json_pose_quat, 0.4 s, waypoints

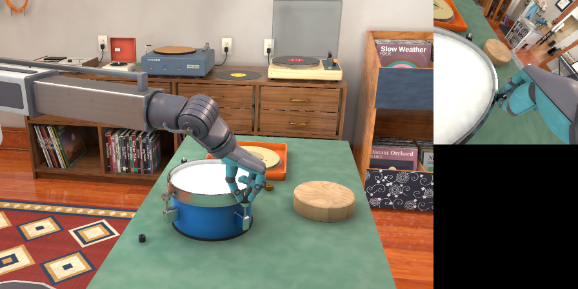R 743 -458 123, -1 0 -100, 100 8 -1, 8, tips 15 37 122, 23 60 122, 6 59 122, -8 29 64, -17 31 57. Base. Camera 449 -1343 592, 24 91 -35, 97 -25 0
{"arm": {"position": [0.743, -0.458, 0.123], "rotation": [0.004, -0.678, -0.735, 0.001], "gripper": 0.008, "thumb": [0.015, 0.037, 0.122], "index": [0.023, 0.060, 0.122], "middle": [0.006, 0.059, 0.122], "ring": [-0.008, 0.029, 0.064], "little": [-0.017, 0.031, 0.057]}, "base": [0.000, 0.000, 0.000]}

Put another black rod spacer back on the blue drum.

{"arm": {"gripper": 0.011, "thumb": [0.015, 0.035, 0.122], "index": [0.023, 0.061, 0.122], "middle": [0.006, 0.060, 0.122], "ring": [-0.008, 0.030, 0.065], "little": [-0.017, 0.031, 0.058]}}
